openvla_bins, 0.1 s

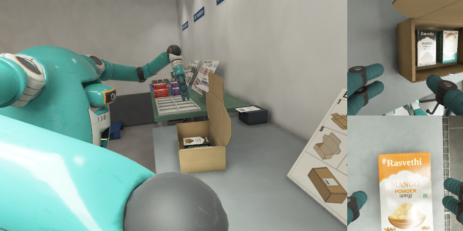R 85 282 203, 36 88 30, 16 26 -95, 90, tips 0 -54 146, 12 53 147, -12 53 147. L 57 -98 959, 24 96 -15, -10 -13 -99, 50, tips 0 34 145, 12 -33 146, -12 -33 147. Base. Camera 1197, -9 -95 -29

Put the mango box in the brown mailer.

129 135 130 128 128 128 183 128 128 128 128 128 128 128 128 128 128 128 128 128 128 128 101 128 128 128 128 128 128 128 128 128 128 128 128
